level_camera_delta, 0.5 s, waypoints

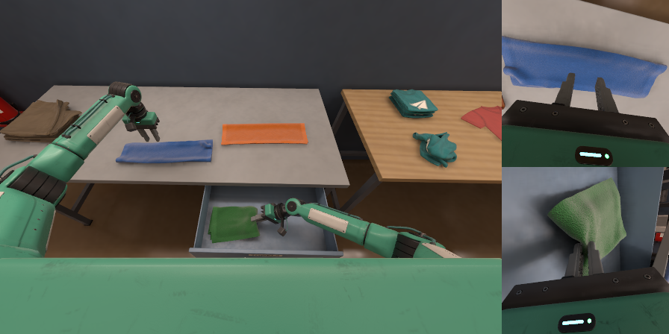R 19 836 302, -78 62 -2, -62 -78 3, 9. L -418 579 562, 0 100 0, -100 0 0, 34. Base. Head 0 54. Camera 1537, 0 81 58, 100 0 0

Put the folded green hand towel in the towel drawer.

R510508500500500499497 L500500501501501500500 B500499500
